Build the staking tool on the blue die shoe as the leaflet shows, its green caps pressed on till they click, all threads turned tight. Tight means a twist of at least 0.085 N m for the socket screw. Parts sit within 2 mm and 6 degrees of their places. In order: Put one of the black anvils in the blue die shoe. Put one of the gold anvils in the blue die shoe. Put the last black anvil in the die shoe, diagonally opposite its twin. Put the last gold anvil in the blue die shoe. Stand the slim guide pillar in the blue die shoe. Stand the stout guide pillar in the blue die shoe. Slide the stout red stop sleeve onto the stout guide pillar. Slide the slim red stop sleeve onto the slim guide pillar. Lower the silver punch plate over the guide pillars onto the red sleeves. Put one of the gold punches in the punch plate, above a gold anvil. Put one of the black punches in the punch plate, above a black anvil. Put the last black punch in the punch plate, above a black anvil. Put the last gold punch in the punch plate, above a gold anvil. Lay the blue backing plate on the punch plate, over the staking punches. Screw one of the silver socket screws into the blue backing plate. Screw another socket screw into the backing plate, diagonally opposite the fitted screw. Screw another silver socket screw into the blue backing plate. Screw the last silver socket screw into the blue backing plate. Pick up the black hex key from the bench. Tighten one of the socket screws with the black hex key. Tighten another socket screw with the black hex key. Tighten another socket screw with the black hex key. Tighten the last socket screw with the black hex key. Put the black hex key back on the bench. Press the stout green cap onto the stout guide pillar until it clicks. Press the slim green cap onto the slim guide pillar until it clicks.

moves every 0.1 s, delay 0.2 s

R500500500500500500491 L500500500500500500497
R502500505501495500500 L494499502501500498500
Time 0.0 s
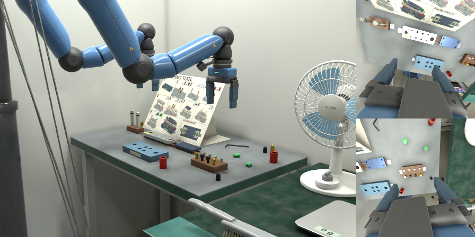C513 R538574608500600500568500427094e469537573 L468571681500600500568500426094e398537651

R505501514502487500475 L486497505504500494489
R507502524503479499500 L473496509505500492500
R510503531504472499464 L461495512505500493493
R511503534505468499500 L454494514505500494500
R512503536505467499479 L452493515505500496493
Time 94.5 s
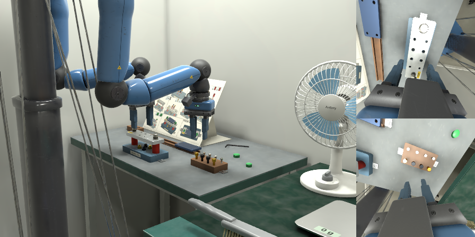C513 R518601598500600500596500472030e451552555 L463602649500600499423500436063e383553644

R498506518501463500500 L469498541501500500500
R498507517500463500500 L470497542
R498511516500466500500 L470497542
R499517514501472500500 L469497541
R500521508501484500500 L470497541
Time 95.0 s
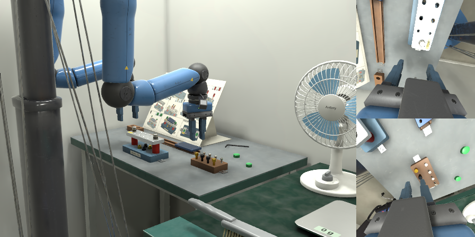C513 R517605608500600500591500542026e456553557 L446600672501600499423500436063e376551636

R500522503 L470497541
R499514500 L470497541
L471498539
L476498532
L483498522
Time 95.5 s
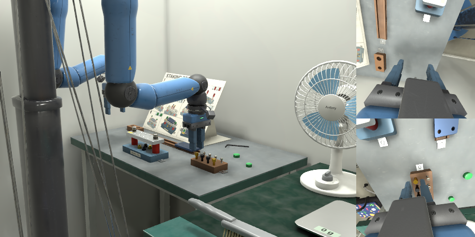C513 R516615612500600500576500565026e458553558 L430598694501600499423500436063e383551631

L491499512
hold
hold
hold
R501505500
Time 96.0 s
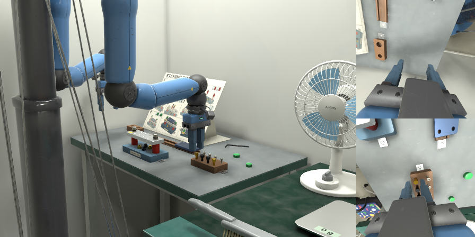C513 R516615612500600500576500564026e457553558 L422598704500600499423500436063e387552634

R501511500
R500513500
R500511500
R500507500
hold
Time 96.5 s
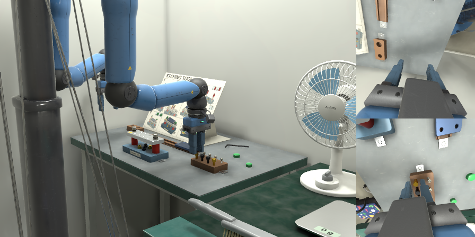C513 R516619612500600500577500564026e458553558 L422598704500600500423500436063e387552634

hold
R500499499500500500474
hold
hold
hold
hold
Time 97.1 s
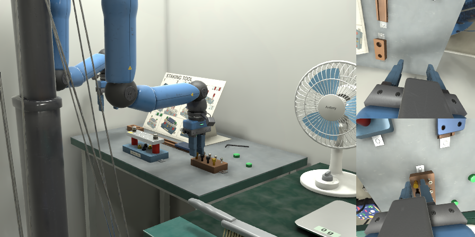C513 R517620611500600500577500564026e458553558 L422598704500600500423500436063e387552634

hold
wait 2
R500492500
R500484500
R499478500
R497475502
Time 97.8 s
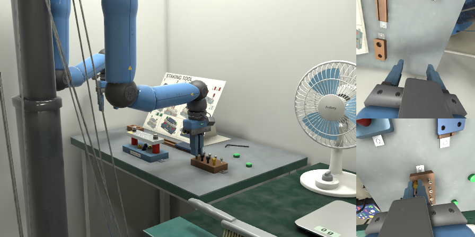C513 R517620611500600500577500564013e458553558 L422598704500600500423500436063e387552634

R486473510
R473473519
R463477526
R458482529
R457485530
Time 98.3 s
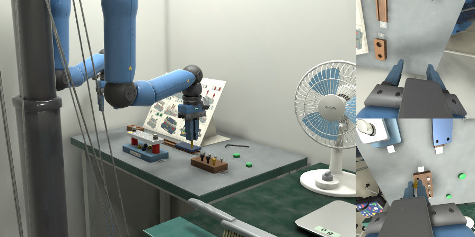C513 R512607615500600500577500564013e457553556 L422598704500600500423500436063e387552634

R456485531
R456484531
R457485531
R459491530
R463499526
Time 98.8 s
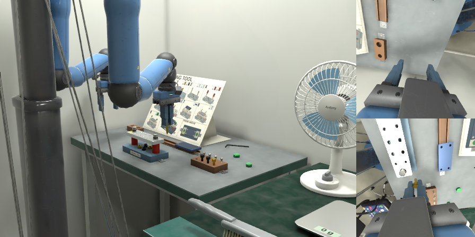C513 R487596632501600500576499564013e461553558 L422598704500600500423500436063e387552634

R477511516
R492519506
R499515501
hold
hold
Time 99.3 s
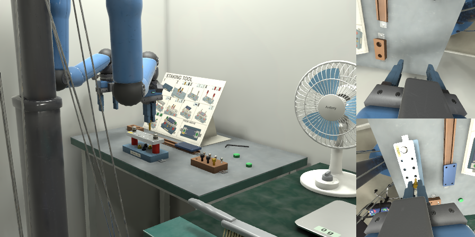C513 R472597643500600500576500564013e463553565 L422598704500600500423500436063e387552634

hold
hold
hold
hold
R500502499
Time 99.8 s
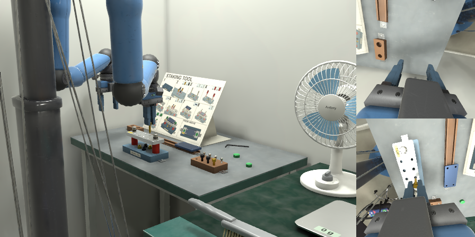C513 R472599643500600500577500564013e463553565 L422598704500600500423500436063e387552634

R500504499
R500505499
R500505500
R500505500
R500505500
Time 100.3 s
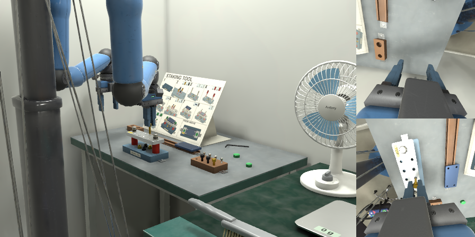C513 R472601643500600500577500564013e463553564 L422598704500600500423500436063e387552634

R500505500
R500505500
R500505500
R500505500
R500505500
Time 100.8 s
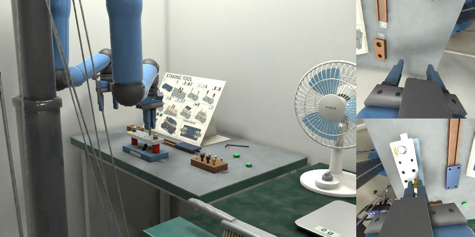C513 R472604643500600500577500564013e462553564 L422598704500600500423500436063e387552634

R500505500
R500505500
R500505500
R500505500
R500505500
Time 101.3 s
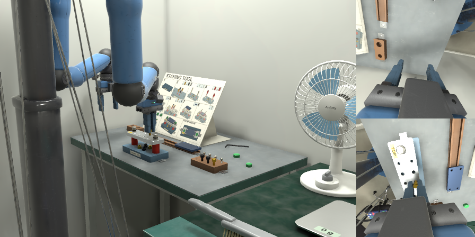C513 R472607643500600500577500564013e462553564 L422598704500600500423500436063e387552634

R500505500
R500504500
R499502500
hold
R500500500
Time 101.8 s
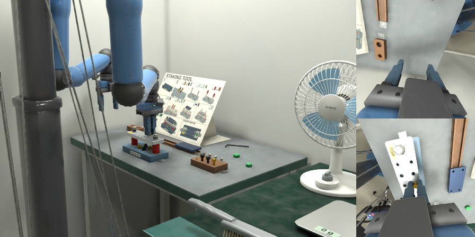C513 R472610643500600500577500564013e462553564 L422598704500600500423500436063e387552634

hold
R500500500500500500510
R500500500500500500505
hold
hold
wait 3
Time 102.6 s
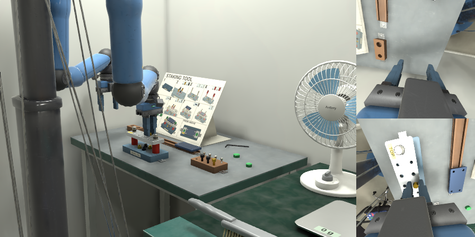C513 R472610643500600500576500564018e462553564 L422598704500600500423500436063e387552634

hold
R500490500
R502481499
R510478492
R520480484499500500504
R531490476
R539501471500500499506
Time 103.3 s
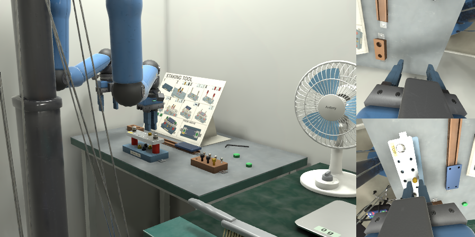C513 R474603642500600500577500564018e462553563 L422598704500600500423500436063e387552634

R541506469
R541506469500500500506
R542505469
R542505469499500499500
R541506469
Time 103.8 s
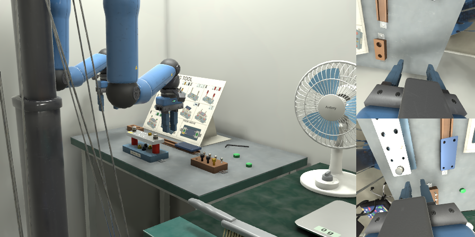C513 R494603626499600500577500564026e459553555 L422598704500600500423500436063e387552634

R541507470
R539511472
R533517476
R520521486
R507522495
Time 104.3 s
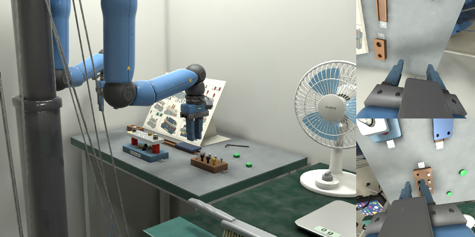C513 R516606610499600500577500564026e457553557 L422598704500600500423500436063e387552634

R501514500
hold
hold
hold
hold
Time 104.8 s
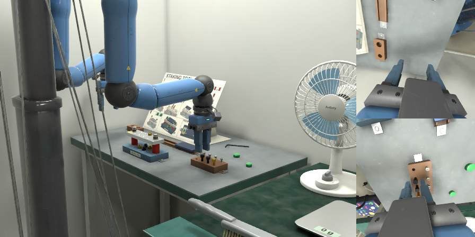C513 R521615606500600500577500564026e457553559 L422598704500600500423500436063e387552634

R500505499
R500511499
R500513499501501500500
R500511500
R499507500500500500500
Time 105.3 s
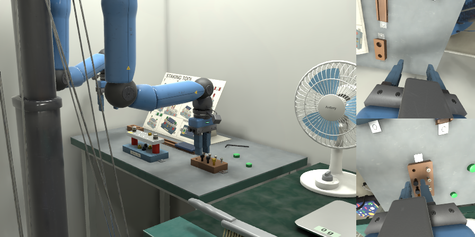C513 R521618606500600500577500564026e457553559 L422598704500600500423500436063e387552634

hold
hold
R500500500500500500474
hold
hold
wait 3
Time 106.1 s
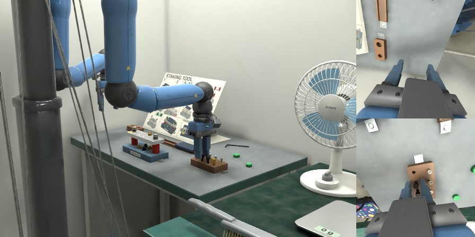C513 R521620606500600500577500564025e457553559 L422598704500600500423500436063e387552634

hold
hold
R500492500
R500485500
R500481500
R498479501
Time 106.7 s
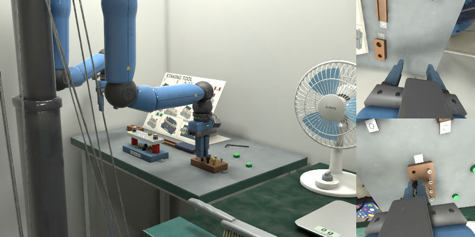C513 R521619606500600500577500564013e457553559 L422598704500600500423500436063e387552634

R491475507
R481473515
R471479523
R464486528
R462489530
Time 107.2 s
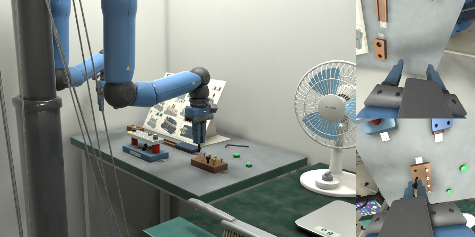C513 R517606609500600500577500564013e456553557 L422598704500600500423500436063e387552634

R461489531
R461489531
R461489531
R462489531
R462489531
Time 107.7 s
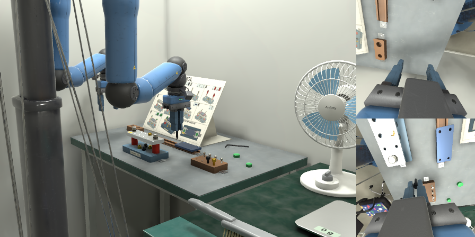C513 R497599626501600500577500564013e459553556 L422598704500600500423500436063e387552634

R461489531
R461490531
R465497528
R470505524
R482513515
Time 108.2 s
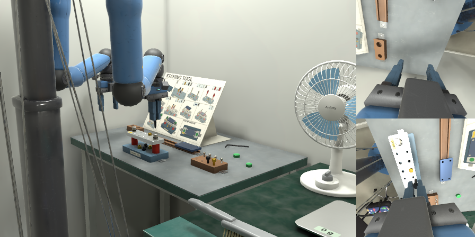C513 R478594641501600500577500564013e463553566 L422598704500600500423500436063e387552634

R494518505
R500513500
hold
R500500500
hold
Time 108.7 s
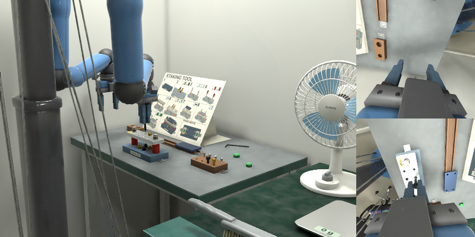C513 R467600649500600500577500564013e463553570 L422598704500600500423500436063e387552634

hold
hold
R500500500
R500502500
R500504500
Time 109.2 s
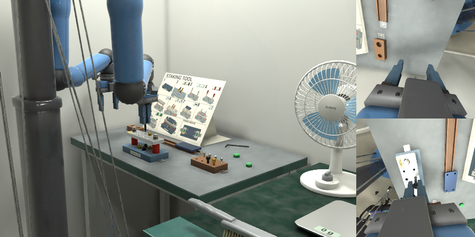C513 R467600649500600500577500564013e463553570 L422598704500600500423500436063e387552634

R500505500
R500505499
R500505499
R500505500
R500505500
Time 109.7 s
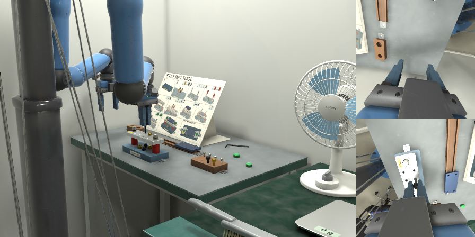C513 R467602649500600500577500564013e463553570 L422598704500600500423500436063e387552634

R500505500
R500505500
R500505501
R500505501
R500505500
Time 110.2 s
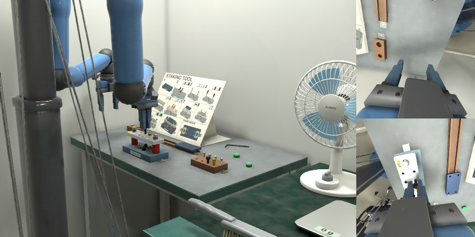C513 R467605649500600500577500564013e463553569 L422598704500600500423500436063e387552634

R500505500
R500505500
R500505500
R500505500
R500505500
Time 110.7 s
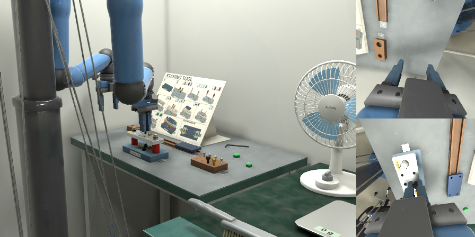C513 R467608649500600500577500564013e463553569 L422598704500600500423500436063e387552634

R500504500
R500502500
hold
hold
R500500500500500500510
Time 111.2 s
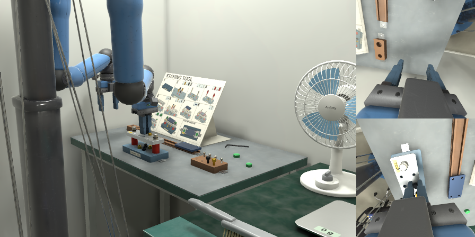C513 R467610649500600500577500564013e463553569 L422598704500600500423500436063e387552634

R500500500500500500505
hold
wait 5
R499490500
R501480499
R511477491
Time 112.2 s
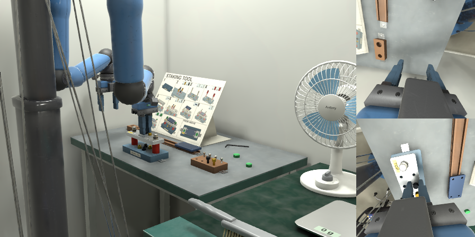C513 R467610649500600500577500564018e463553569 L422598704500600500423500436063e387552634

R523481481500500500504
R532491473
R539500468500500500505
R541504466
R541505466
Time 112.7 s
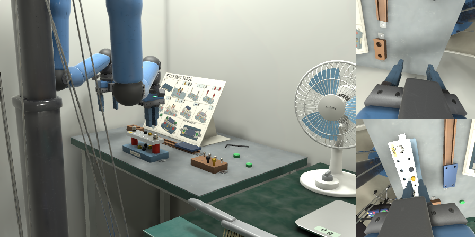C513 R474601644500600500577500564018e462553563 L422598704500600500423500436063e387552634

R541505466
R542505466499500499503
R542504466
R542504466
R542505466500499498500
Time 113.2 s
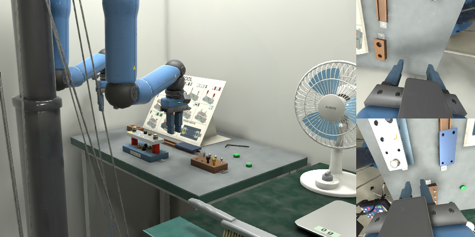C513 R499603623499600500577500564026e458553555 L422598704500600500423500436063e387552634

R542506467
R539510468
R534515472
R521520483
R508522495
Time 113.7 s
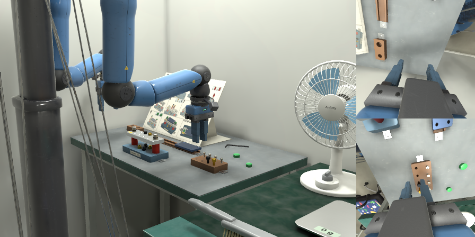C513 R519606606500600501576499565026e456553558 L422598704500600500423500436063e387552634

R501515500
hold
R500500500
hold
hold
